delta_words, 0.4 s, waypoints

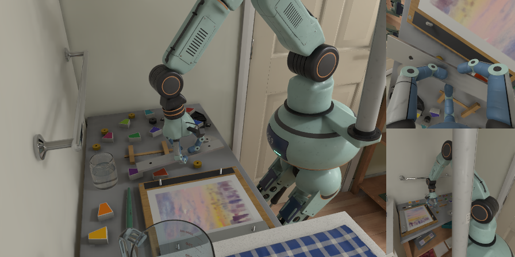R -20 533 731, 20 98 6, -94 21 -27, 31, tips 0 -15 128, 24 8 132, -27 11 133. Base. Camera 1425, 0 51 86, 100 0 0

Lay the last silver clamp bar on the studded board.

R right 24 down 7 near 23 tipaway 0 close 15t500500500i488499494m513498494 B500500500
